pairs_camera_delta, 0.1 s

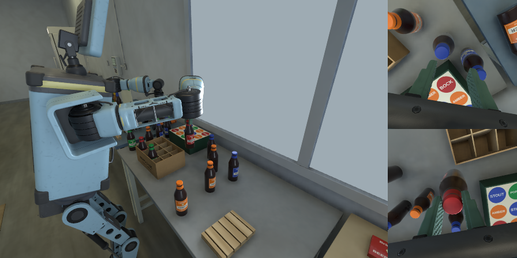R -30 -41 1022, -4 93 36, -61 -31 73, 28. L -256 -123 1350, -6 90 44, 21 -42 88, 47. Base. Camera 1444, -3 -91 -42

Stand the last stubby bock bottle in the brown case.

R: position x=-48 y=+1 z=-5 rotation rx=+0.1 ry=+0.0 rz=+0.1 grip=-27 | L: position x=+0 y=+0 z=+0 | base forward=+0 left=+0 turn_left=+0.0
